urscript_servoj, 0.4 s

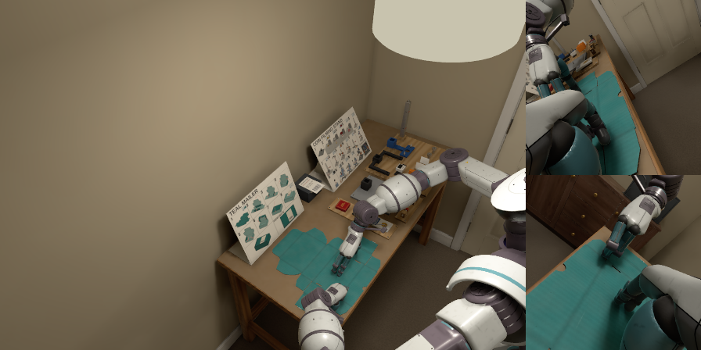R joints 86 36 -94 102 85 -41 -35, 595 50 10, 10 4 -99, -8 100 3, 119, tips 21 -14 152, 30 130 153, 6 131 155. L joints 67 71 -80 113 105 -39 -60, 502 243 -6, 3 -10 -99, -15 98 -10, 29, tips 24 -24 134, 25 -91 135, 9 -54 93. Torso joints 512. Base. Camera 35 973 1493, 56 -49 -66, -71 -70 -8
servoj([1.5087, 0.6222, -1.6433, 1.7855, 1.4865, -0.7194, -0.6186]) # right
rq_move(0) # right
set_thumb([0.021, -0.014, 0.152]) # right
set_index([0.030, 0.130, 0.153]) # right
set_middle([0.006, 0.131, 0.155]) # right
servoj([1.1753, 1.2378, -1.3921, 1.9761, 1.8251, -0.6747, -1.0490]) # left
rq_move(194) # left
set_thumb([0.024, -0.024, 0.134]) # left
set_index([0.025, -0.091, 0.135]) # left
set_middle([0.009, -0.054, 0.093]) # left
set_torso([0.512])
set_base([0.000, 0.000, 0.0000])

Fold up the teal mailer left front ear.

servoj([1.5086, 0.6077, -1.6568, 1.7695, 1.4743, -0.7339, -0.6043]) # right
set_thumb([0.024, -0.010, 0.153]) # right
set_index([0.030, 0.130, 0.154]) # right
set_middle([0.006, 0.133, 0.155]) # right
servoj([1.1984, 1.2417, -1.3783, 2.0087, 1.8043, -0.6945, -0.9934]) # left
rq_move(197) # left
set_thumb([0.024, -0.026, 0.133]) # left
set_index([0.024, -0.091, 0.136]) # left
set_middle([0.009, -0.054, 0.092]) # left
set_torso([0.511])
set_base([0.000, 0.000, 0.0003])
